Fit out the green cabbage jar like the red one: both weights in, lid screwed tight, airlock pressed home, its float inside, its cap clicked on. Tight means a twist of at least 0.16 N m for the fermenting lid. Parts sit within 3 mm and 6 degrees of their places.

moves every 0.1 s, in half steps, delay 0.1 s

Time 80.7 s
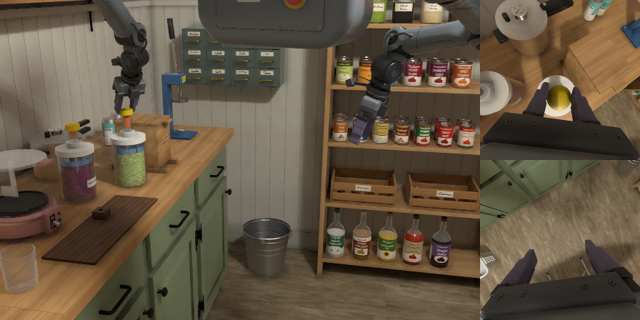C519 R588607619473596512549502587094e643523550 L402600686470586542581500558044e403489604

L501518503
L500516500
L498512499
hold
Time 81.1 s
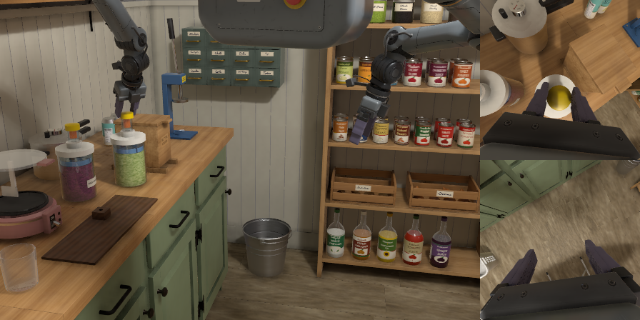C519 R588607619474596512549502587094e643523550 L402604686470586542581500558044e404491605

hold
hold
L501506498
L500512496498500499500
L504522490496502500500
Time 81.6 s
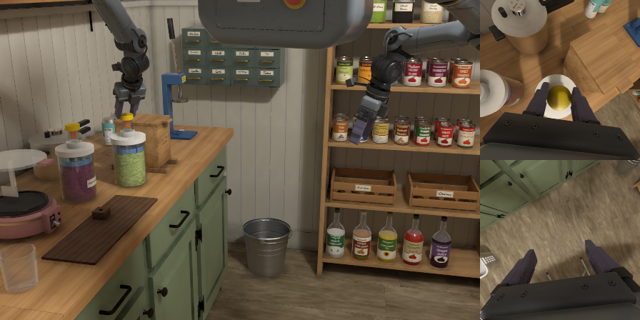C519 R588607619473596512549502587094e643523550 L402605686470586542581500558044e404492606

L504534486
L505540484494502499500
L504544482
hold
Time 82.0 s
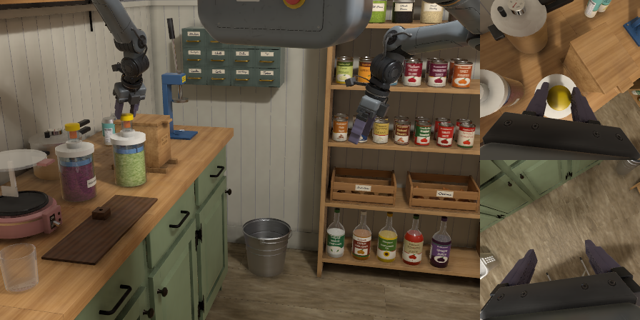C519 R587607620473596513549502587094e643523550 L402605686471586542581500558045e404492606

hold
L504532482493500500500
hold
hold
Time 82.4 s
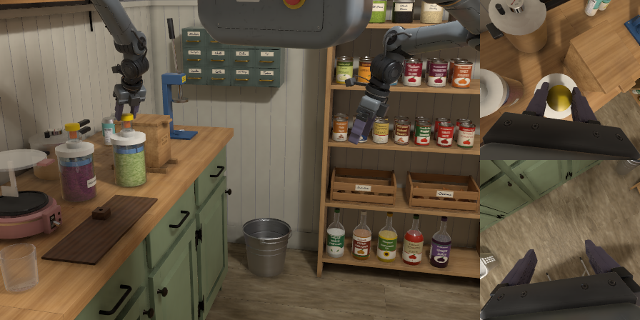C519 R587607620473596513549502587094e643524550 L402606686471586542582500558044e405493606

L504522486496500500500
L501514491497500501500
L500504496497500501500
L500496500500500500500
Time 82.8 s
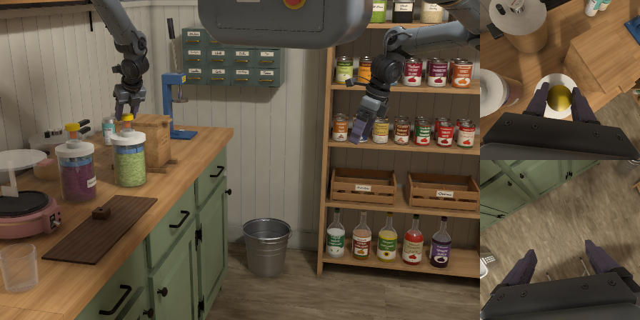C519 R588608620473596512549502587094e643524550 L402606686470586542581500558044e405493606

L499494502
hold
hold
hold
L500494500502498501519
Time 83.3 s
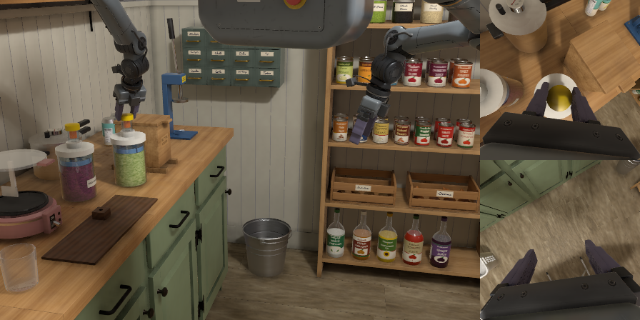C519 R588607619474596512549502587094e643523550 L402606686471586542581500558044e405493606

hold
L499494502500500500500
L499494502
hold
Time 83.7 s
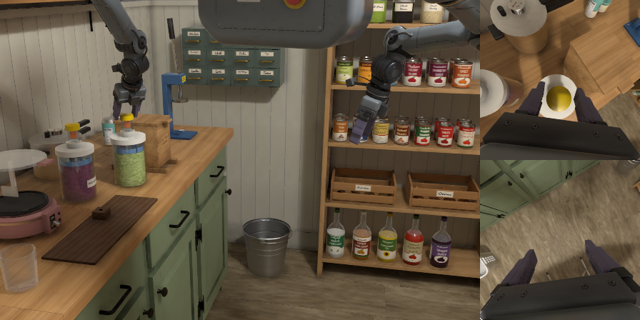C519 R588607619473596512549502587094e643523550 L401605686470586542581500558063e405492606

hold
L502494497
L505480492
L513462480
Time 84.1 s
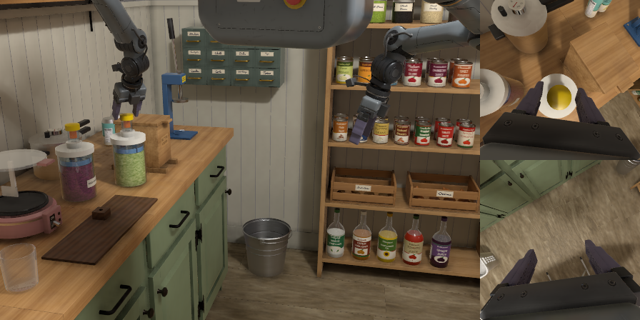C519 R588607619474596512549502587094e643523550 L402604685470586542581500558063e404492605

L522446464
L531440451
L535444440
L532458445e488464467
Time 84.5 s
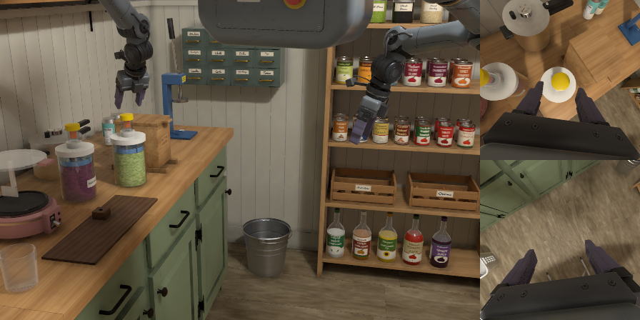C519 R588607619473596512549502587094e643523550 L407592676470586542581500558063e401482600

L522474462e491482476
L514488478
L505496492
hold
